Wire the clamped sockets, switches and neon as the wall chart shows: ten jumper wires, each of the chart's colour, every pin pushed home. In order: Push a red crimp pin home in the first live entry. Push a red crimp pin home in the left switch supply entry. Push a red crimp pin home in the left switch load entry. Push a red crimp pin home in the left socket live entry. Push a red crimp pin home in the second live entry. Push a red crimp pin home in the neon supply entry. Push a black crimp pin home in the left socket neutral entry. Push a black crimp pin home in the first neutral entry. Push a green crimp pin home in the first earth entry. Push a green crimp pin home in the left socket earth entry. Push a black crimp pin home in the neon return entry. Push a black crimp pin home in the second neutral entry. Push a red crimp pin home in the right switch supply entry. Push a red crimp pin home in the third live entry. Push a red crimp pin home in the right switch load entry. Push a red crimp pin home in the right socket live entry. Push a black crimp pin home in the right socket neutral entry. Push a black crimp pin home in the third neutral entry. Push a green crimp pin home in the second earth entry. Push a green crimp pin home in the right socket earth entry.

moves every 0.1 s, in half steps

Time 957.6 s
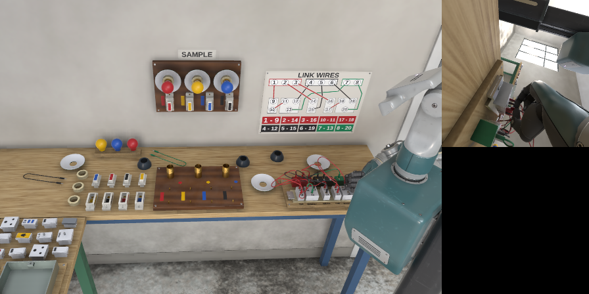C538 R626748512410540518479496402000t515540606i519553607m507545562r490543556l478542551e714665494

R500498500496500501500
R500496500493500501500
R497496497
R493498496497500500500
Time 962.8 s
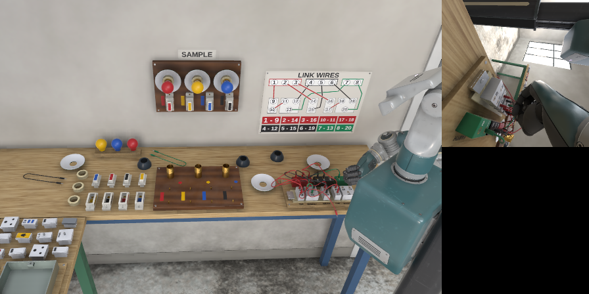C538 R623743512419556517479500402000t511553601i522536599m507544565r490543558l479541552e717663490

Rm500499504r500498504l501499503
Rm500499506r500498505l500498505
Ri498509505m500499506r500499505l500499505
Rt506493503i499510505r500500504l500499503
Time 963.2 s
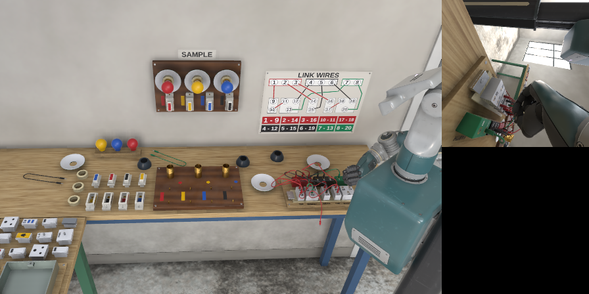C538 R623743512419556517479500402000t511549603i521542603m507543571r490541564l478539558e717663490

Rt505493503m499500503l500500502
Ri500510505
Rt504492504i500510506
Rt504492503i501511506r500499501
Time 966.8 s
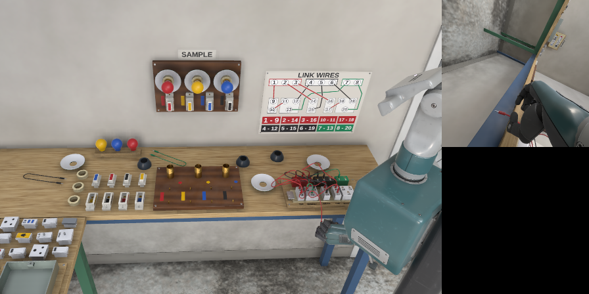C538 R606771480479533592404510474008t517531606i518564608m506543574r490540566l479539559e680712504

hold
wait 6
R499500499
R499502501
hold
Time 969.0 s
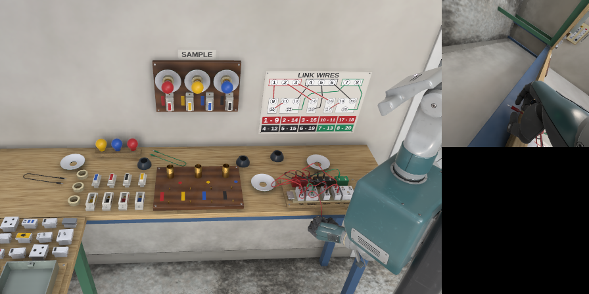C538 R605776491494519598403521490008t517531606i518564608m506543574r490540566l479539559e675717502

hold
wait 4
Rt500505500i501495500
R500498497
Ri500495500
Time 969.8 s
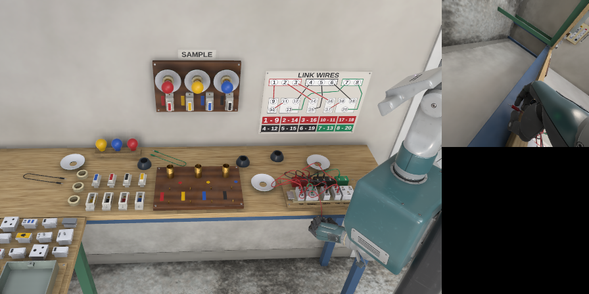C538 R605776491494519598403521490001t517535606i519559608m506544574r490540566l479539559e675717502

Ri500495500
R500500497i500495500
Rt500501500i501495500
Rt500502500i501495499
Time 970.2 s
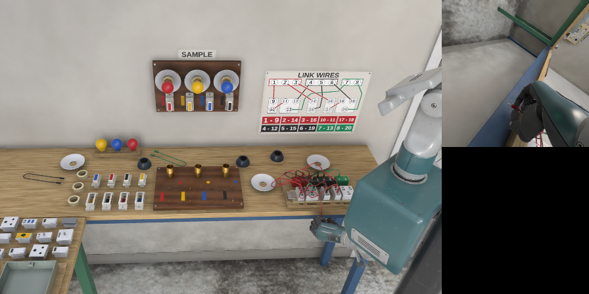C538 R605776491494519598403521490000t517536606i519555608m506543574r490540566l479539559e675717502

Rt500499500i500499499
Rt502509494i502491493m500500498r500500499l500500499
Rt503519486i504482486m500500497r500500497l500500497
Rt504525481i505478481m500500497l501500497
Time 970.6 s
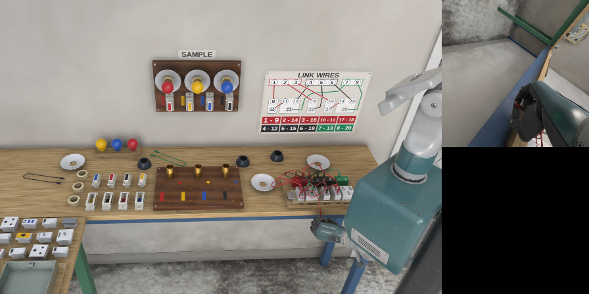C538 R605776491494519598403521490000t518540604i520550605m506544572r490540564l478539557e675717502

Rt504523484i504480484m500500497r500500497
Ri505479484m500500497r500500497l501501498
Rt504524482i505478482m500500497l500501498
Rt505525480i506477480m500500497r500500497l500500498
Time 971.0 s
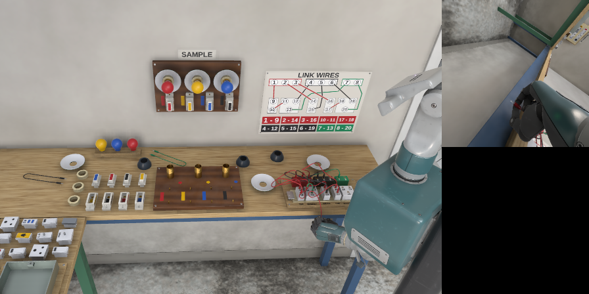C538 R605776491494519598403521490000t517540605i520549607m506544568r490540561l479540555e675717502

Rt505526480m500500497l500500498
Rt504523483i505481483m500500497r500501497l500501498
Rt504520487i504484487m500500497l500501498
Rt503517489i503486489r500501499
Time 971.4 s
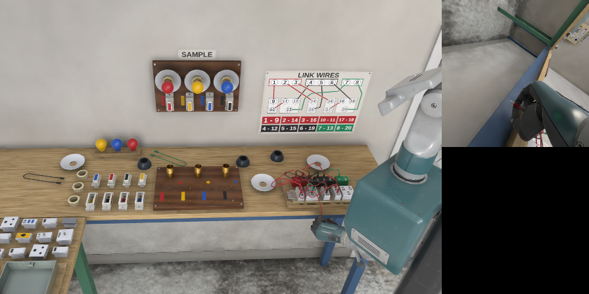C538 R605776491494519598403521490000t517541606i520550607m506544565r490541558l478541552e675717502

Rt502511493i502492493m500500501r500500502l501500501
Rt501500498i500504498m500498504r500499504l501499504
Rt500491500i498512500m500501506r500499507l501497505
Rt500490501i498512501m500500505l500499505
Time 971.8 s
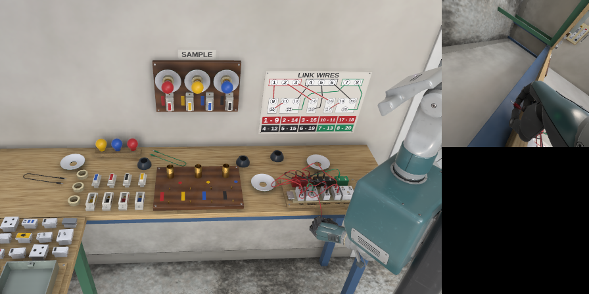C538 R605776491494519598403521490000t517537605i519557606m506543569r491540563l479539556e675717502

Rr499501503l500500504
Rm500500502r500500502l500500502
Rm500500502l500500501
Rm500500502r500500501
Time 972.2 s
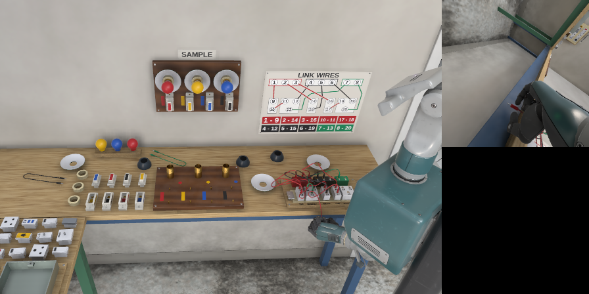C538 R605776491494519598403521490007t517531606i518563608m506543572r490540566l479539559e675717502

Rm500500502
hold
hold
hold
R501498490
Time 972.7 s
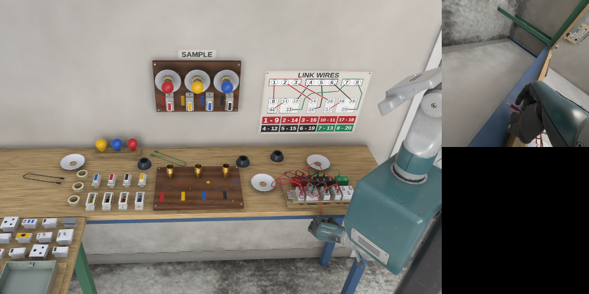C538 R605776491494519598403521490007t517531606i518563608m506543574r490540566l479539559e675717502

R501496482
R500494475
R500494475
R500496483
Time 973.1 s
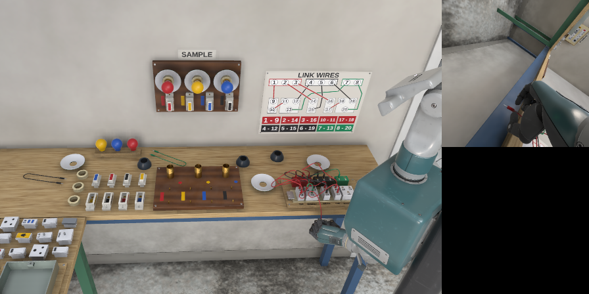C538 R605775488494519598403521490007t517531606i518563608m506543574r490540566l479539559e675719500

R500500492
R500500497
hold
hold
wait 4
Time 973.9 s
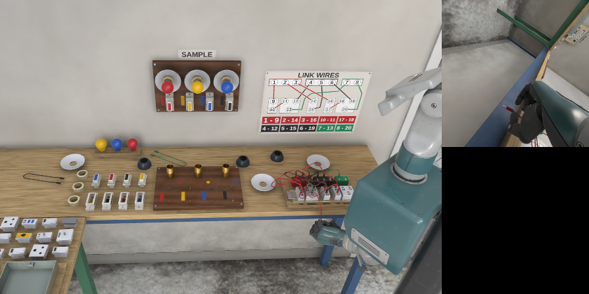C538 R605775486494519598403521490007t517531606i518563608m506543574r490540566l479539559e674720500

R500502503499500501500
R499504507497500503500
R500504511499500504500
R500504511497500506500
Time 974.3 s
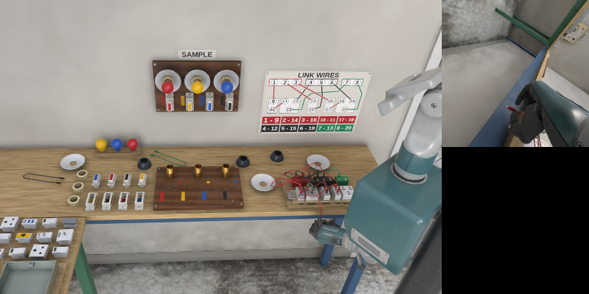C538 R606776488493520598402518490007t517531606i518563608m506543574r490540566l479539559e675719500

R500504508
R499504507497500503500
hold
hold
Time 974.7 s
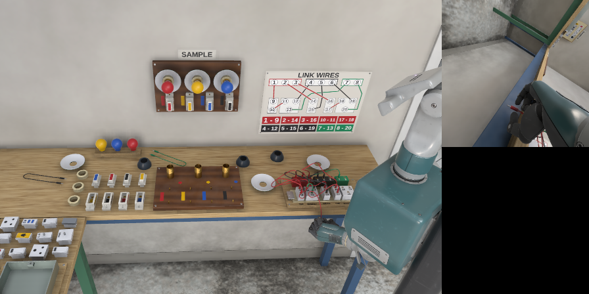C538 R605777490493522597402516489007t517531606i518563608m506543574r490540566l479539559e676718501

hold
Rt500505500i500495500
hold
hold
Ri500495500
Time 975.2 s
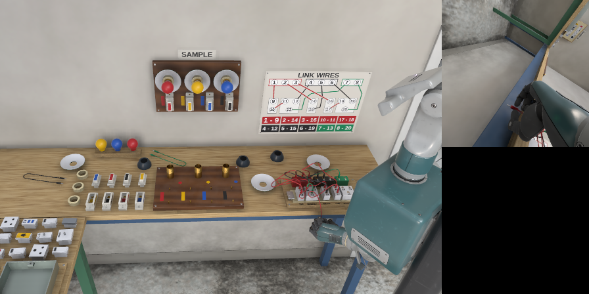C538 R605777490493522597402516489000t517536606i518559608m506543574r490540566l479539559e676718501

hold
Rt500501500i500495500
Rt501502500i501495500
Rt500498500i500499500
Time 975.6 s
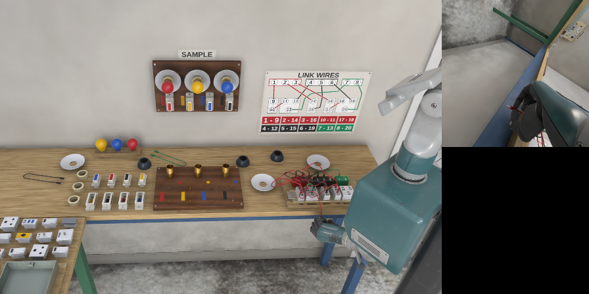C538 R605777490493522597402516489000t517536607i519554609m506543574r490540566l479539559e676718501

Rt501509494i502491493m500500499r500500498l500500499
Rt503519487i504483486m500500497r500500497l500500497
Rt504526481i506478481r500500497
Ri505477482m500500497r500500497l501501497
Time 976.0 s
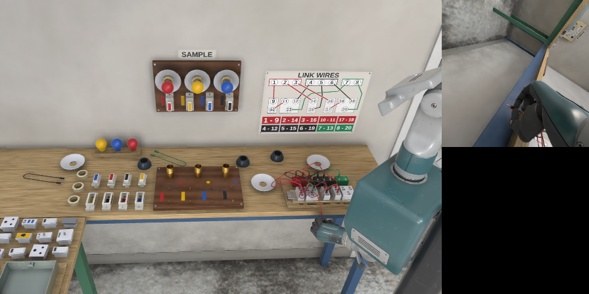C538 R605777490493522597402516489000t518538605i519553606m506543571r490540563l479539557e676718501

Ri506477482m500500497r500500497
Rt504525482i506477481m500500497r500500497l501501498
Rt504526481i506476480m500500497r500500497l500500498
Rt504526480m500500497l500500498
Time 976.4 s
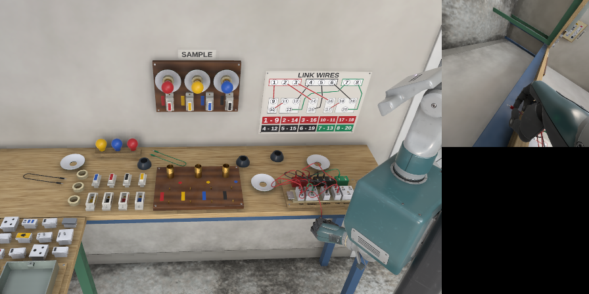C538 R605777490493522597402516489000t518539606i519552607m507543568r490540560l479540554e676718501

Ri506475479m500500497r500501497l500500498
hold
R501498496t504526479m500501498l500501498
R500496492
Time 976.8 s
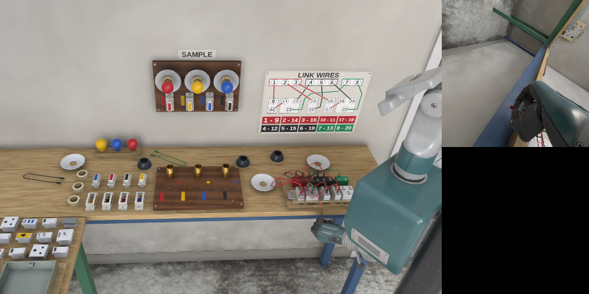C538 R605777490493522597402516489000t518539606i519553608m507544564r490541557l479541552e676718501

R501492484m500501498r499501499
R500488477
R501486473
R501486473r500502499
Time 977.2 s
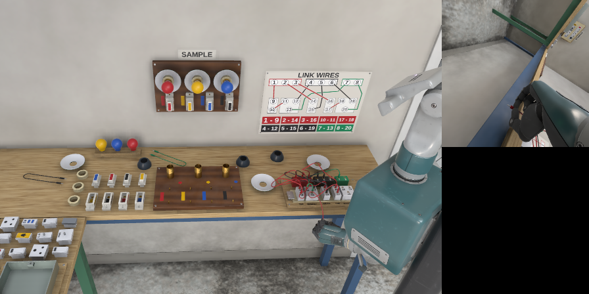C538 R606774485493522597402516489000t518539606i519553608m507545562r490542556l478541551e676719500

R500490480
R500496492
hold
hold
hold
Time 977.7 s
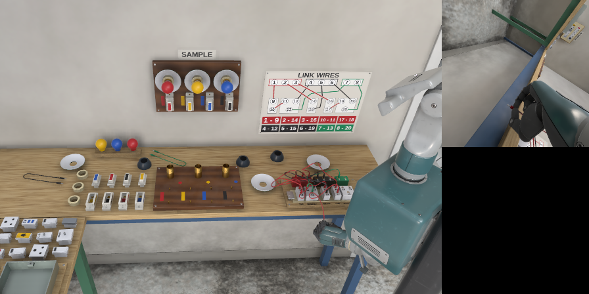C538 R606773484493522597402516489000t518539606i519553608m507545562r490543556l478541551e676720499

R497490497499492507500
R497476497496484516500
R499464499492476520500e527450530
R499456501489468523500e540434534
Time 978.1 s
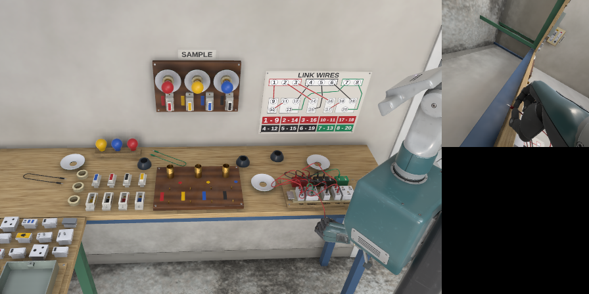C538 R605768484478525594403504476000t518539606i519553608m507545562r490543556l478541551e679714502

R499448504483460526500e565414525
R501442504480456526500e588396514
R506436508478452520500e592376504
R510434510477448511500e588366491
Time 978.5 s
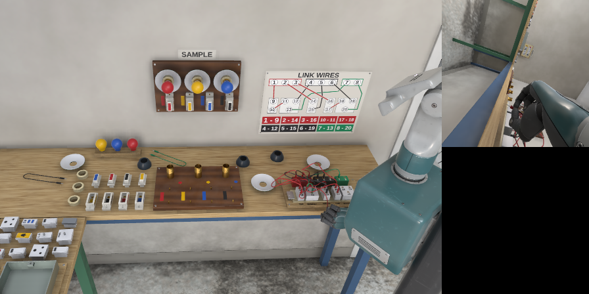C538 R604758485449530580414485451000t518539606i519553608m507545562r490543556l478541551e695694506

R516438513479448504500
R517444514480450497500
R520452517486456492500
R523460517493462484500
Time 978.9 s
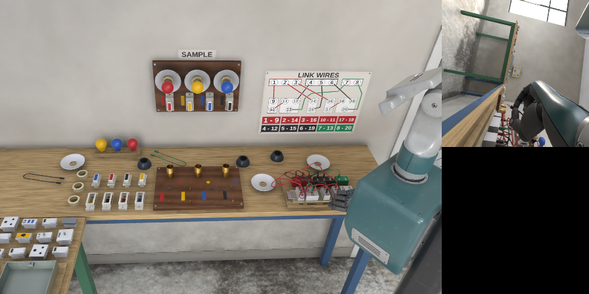C538 R607746487425540553436477427000t518539606i519553608m507545562r490543556l478541551e710669499

R523464517496466482500
R524464521497466480500
R530466527501464479500e513442476
R536470532505462475500e503442489
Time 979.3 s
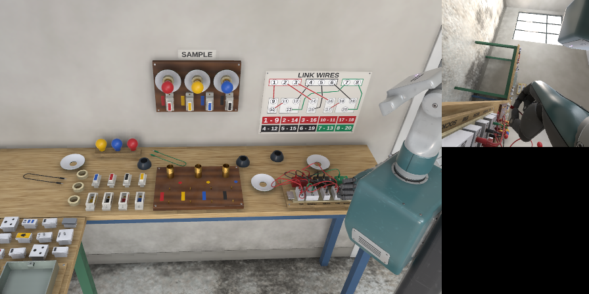C538 R613739491421551533454484413000t518539606i519553608m507545562r490543556l478541551e717657490

R541482549510464476500e497456497
R543496573514470480500
R536512578513482490500
R523526568510494501500
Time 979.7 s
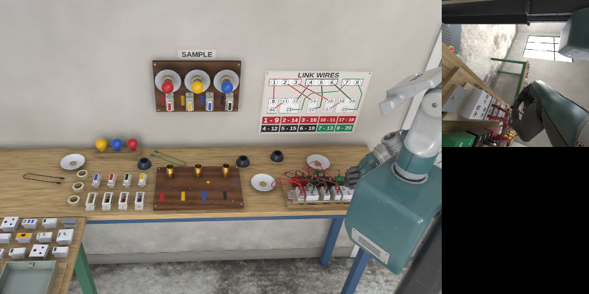C538 R622739506422559521472498404000t518539606i519553608m507545562r490543556l478541551e716652490

R512528548509502506500
R506522531506504506500
R502512513504504504500
R500504503
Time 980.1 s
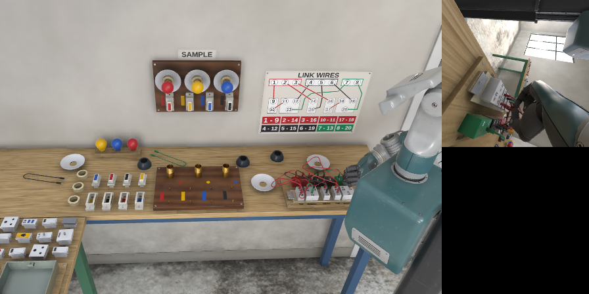C538 R623743512421556525470500405000t518539606i519553608m507545562r490543556l478541551e715656493

R499500499
hold
hold
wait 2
R501500496503500508500
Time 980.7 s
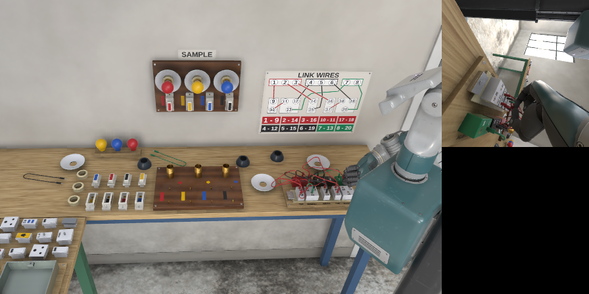C538 R623743513420555525470500405000t518539606i519553608m507545562r490543556l478541551e715656493

R504502496506500517500
R506506494507498524500
R506508494510498530500
R504508496510500532500
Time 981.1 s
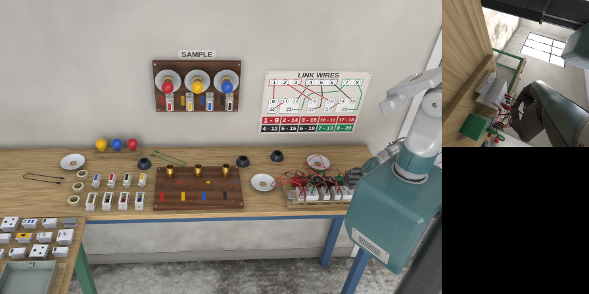C538 R624743512411538527470500404000t518539606i519553608m507545562r490543556l478541551e715658494

R504510496512500531500
R504512496509500525500
R504512496507500518500
R503510497504500513500
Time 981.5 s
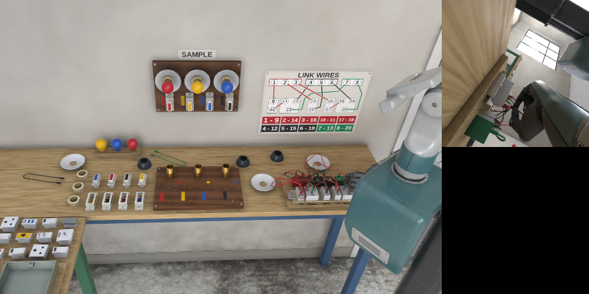C538 R625745512407520529470500405000t518539606i519553608m507545562r490543556l478541551e713663496

R500508497
R500504497503500503500
R500502497501500501500
hold
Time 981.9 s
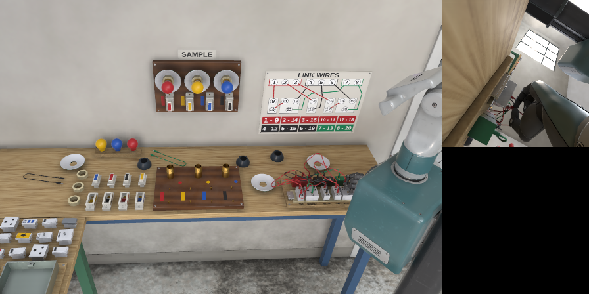C538 R625746512406518529470501405000t518539606i519553608m507545562r490543556l478541551e712664497

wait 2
R499500499
R499502499
R497506497
R497510497
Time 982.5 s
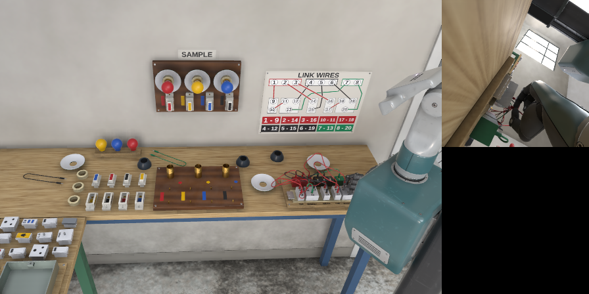C538 R625747512406518529470500405000t518539606i519553608m507545562r490543556l478541551e712665497

hold
hold
hold
R503504500
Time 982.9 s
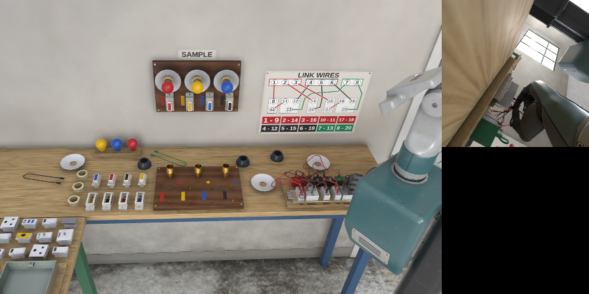C538 R625747512406518529470500404000t517540606i519553608m507545562r490543556l478541551e712666498

hold
R501500499
R501496499
R503494500
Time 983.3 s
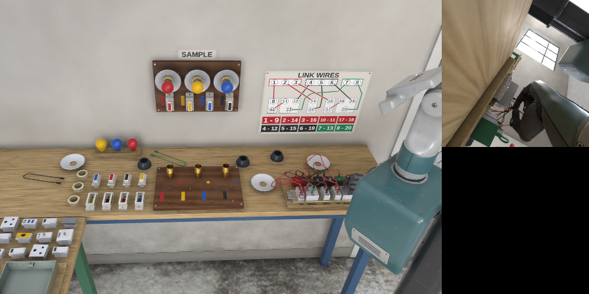C538 R625747512406518529470500405000t517540606i519553608m507545562r490543556l478541551e712665497

R501496499
R500502497
R499506496
hold
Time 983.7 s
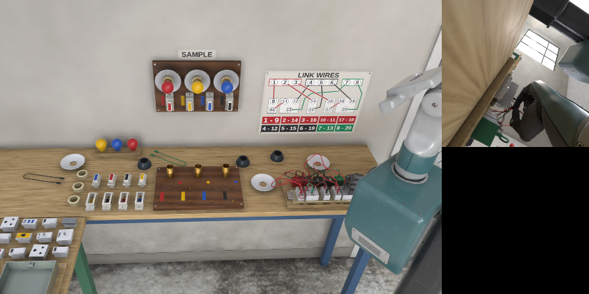C538 R625747512406518529470500405000t516540606i519553608m507545562r490543556l478541551e712665497

R500504497
hold
hold
R500502500
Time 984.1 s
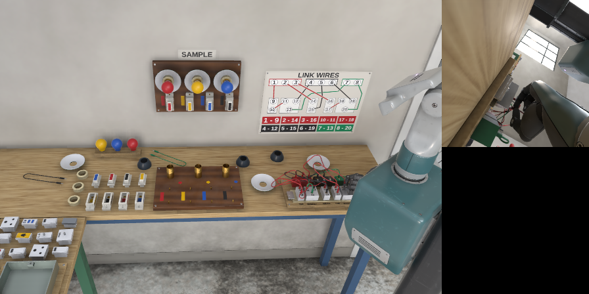C538 R625747512406518529470500405000t516540606i519553608m507545562r490543556l478541551e712666497

hold
hold
R501498499496500501500
R500496500492500503500
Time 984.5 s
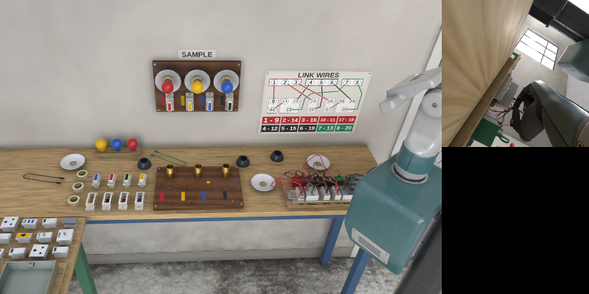C538 R625747512406518529470498405000t516540606i519553608m507545562r490543556l478541551e712666498

R496496499493500501500
R491498497
R493502496
R497506497
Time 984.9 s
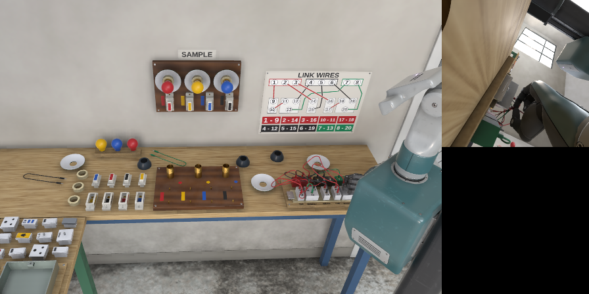C538 R624747512406518529470496405000t516540606i519553608m507545562r490543556l478541551e711666498

hold
hold
R501500499
R501496499
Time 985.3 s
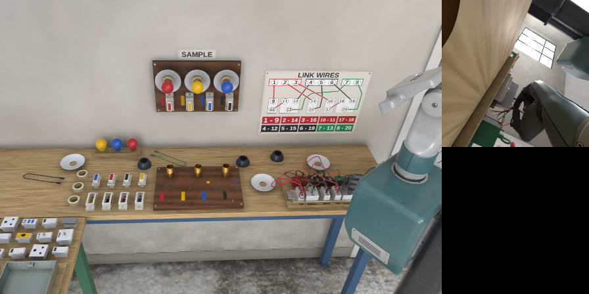C538 R624747512406518529470496405000t516540606i519553608m507545562r490543556l478541551e711667498

R501496499
R501496499
R501502499
R500506497
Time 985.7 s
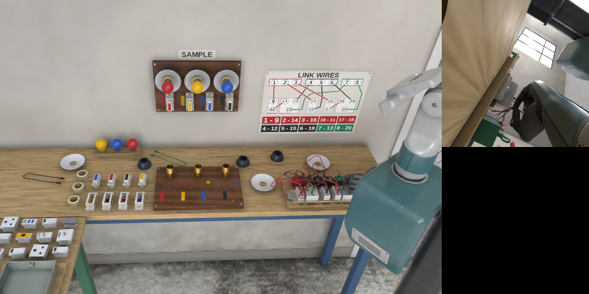C538 R625747512406518529470496405000t516540606i519553608m507545562r490543556l478541551e711666498

hold
R500504497
hold
hold
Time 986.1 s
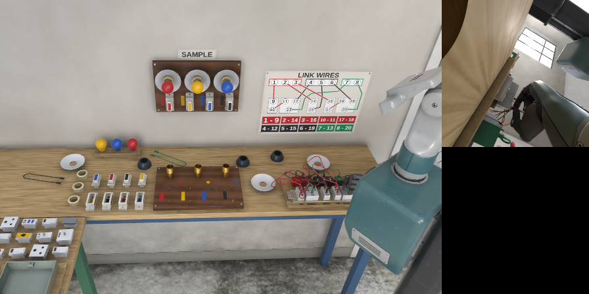C538 R625747512406518529470496405000t515540605i519553608m507545562r490543556l478541551e711667498

R500498500497500500500
R501496499494500503500
R503496497
R503498494
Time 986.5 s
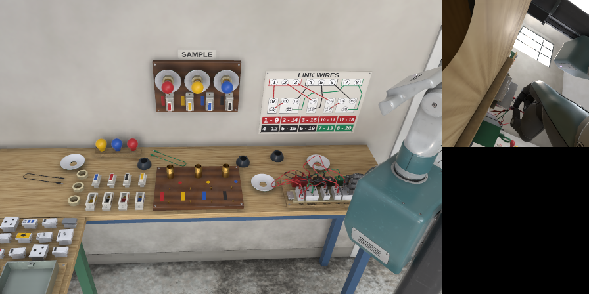C538 R625747512406518528470493405000t515540606i519553608m507545562r490543556l478541551e711667498

R501502496500500500500
R500506497
hold
hold
